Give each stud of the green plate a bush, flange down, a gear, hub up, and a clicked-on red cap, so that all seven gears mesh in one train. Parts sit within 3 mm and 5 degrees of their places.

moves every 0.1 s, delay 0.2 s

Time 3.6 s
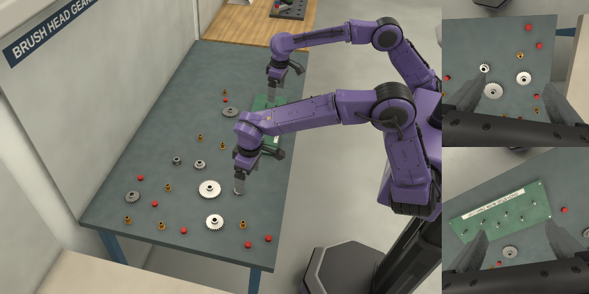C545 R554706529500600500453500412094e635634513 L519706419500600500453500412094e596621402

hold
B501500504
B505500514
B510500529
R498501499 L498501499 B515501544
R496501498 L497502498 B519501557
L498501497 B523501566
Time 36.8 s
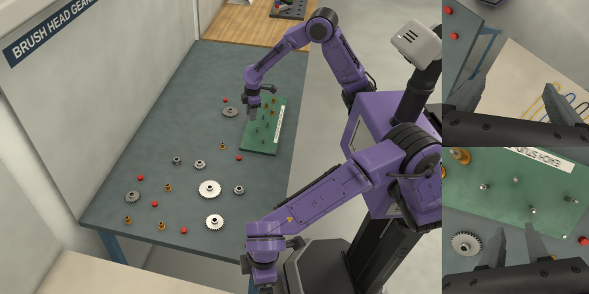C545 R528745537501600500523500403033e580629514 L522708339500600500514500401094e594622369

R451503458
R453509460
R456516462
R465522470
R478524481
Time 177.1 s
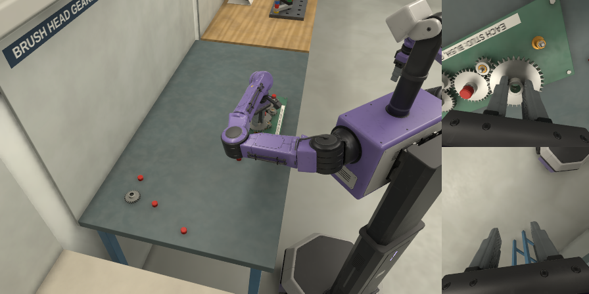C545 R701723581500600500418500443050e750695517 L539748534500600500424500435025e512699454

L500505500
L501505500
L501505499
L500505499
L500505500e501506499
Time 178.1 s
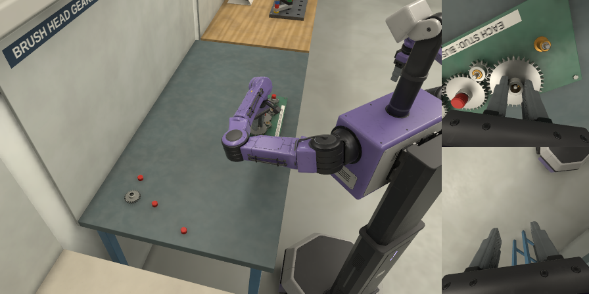C545 R701723581500600500418500443050e750696517 L539754534500600500424500435025e513702454

L500505499
L500504500
hold
hold
L501500500500499500500
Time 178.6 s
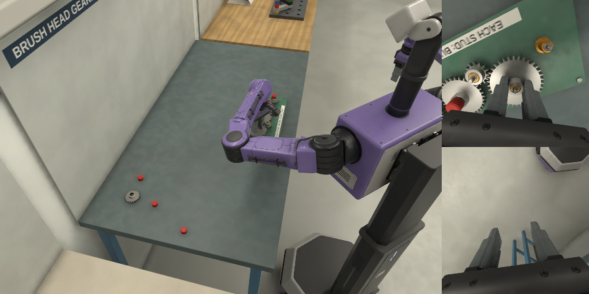C545 R701723580500600500418500443050e749696517 L539757534500600500424500435025e513703454

hold
hold
hold
L500498500
hold
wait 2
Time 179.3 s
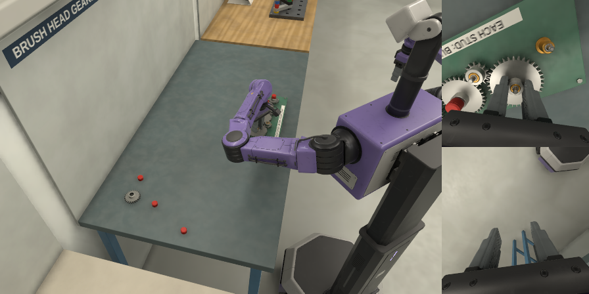C545 R701723581500600500418500443050e750696517 L539757534500600500425500434025e513703454

L500500500500500500519
hold
hold
hold
L500498499
L500490499
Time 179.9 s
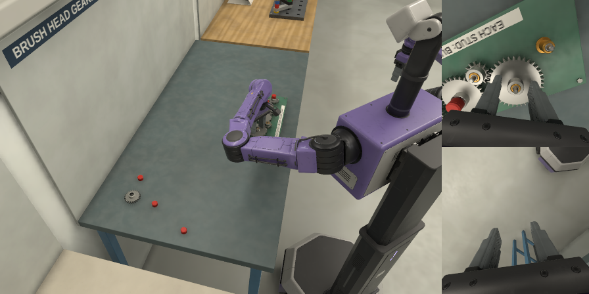C545 R701723580500600500418500443050e750696517 L539757534500600500425500434044e513703454

L498479498
L486471491501499501500e492487488
L472468482502498501500e488486476
L457476472502496502500e485487463
L449485466502496502500e486490456
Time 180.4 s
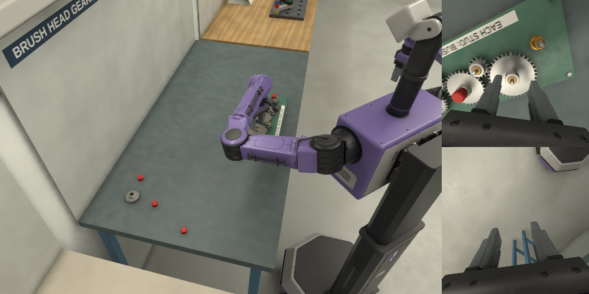C545 R701723581500600500418500443050e750695517 L535748531499600501426500433044e510698450

L446495464502496503500e489495453
L446498464502496503500e492495452
L446500464502495503500e495493454
L445500463502495503500e498494455
L445500463502495503500
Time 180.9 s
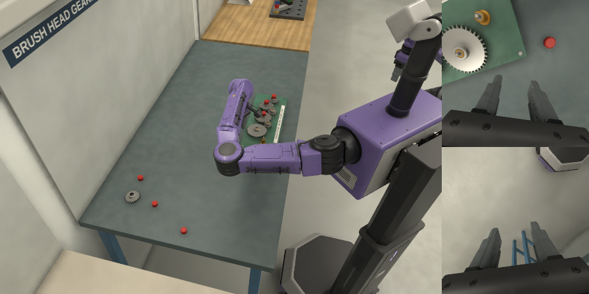C545 R701723580500600500418500443050e749696517 L511744515495600505430500428044e506695429

L445500463502495503500
L445500464502495503500
L445500464503495503500
L445500464503496503500
L445499464502496503500
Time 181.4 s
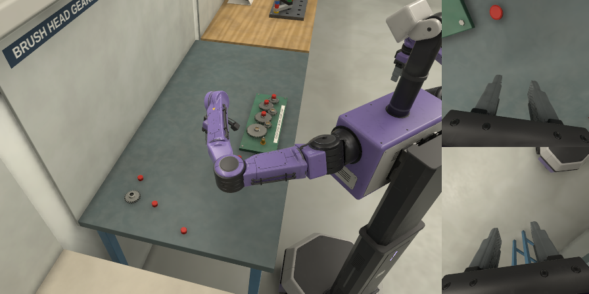C545 R701723580500600500418500443050e750695517 L486744498490599509436500423044e507690411

L445499464502495503500
L445499464502495504500
L445500463502495504500
L446500463502496504500
L446500464502495504500
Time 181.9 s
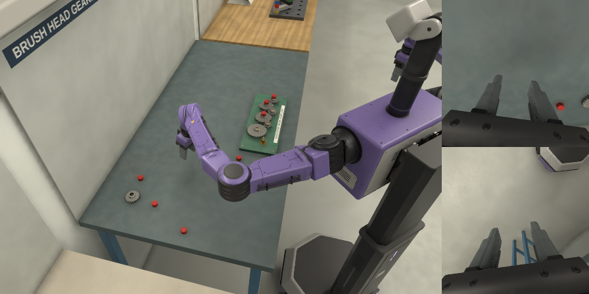C545 R701723580500600500418500443050e750695517 L460744481485598511442500419044e509687402

L445500463502495504500
L445499464502495504500
L445499464502495504500
L446501464502495504500e497507512
L446505464502496504500e496510517
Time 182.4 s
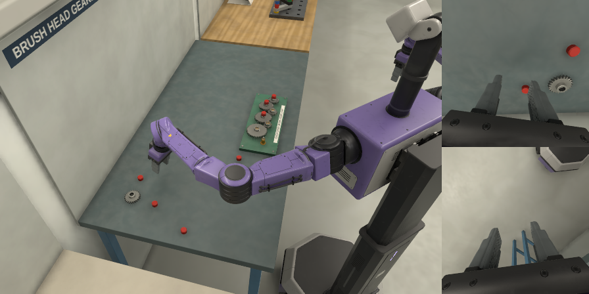C545 R701723580500600500418500443050e750695517 L435744464479597513448500415044e509686401

L448512467502496504500e494512524
L453518470502496503500e494513532
L466523479501497503500
L481524487500498502500
L492517496
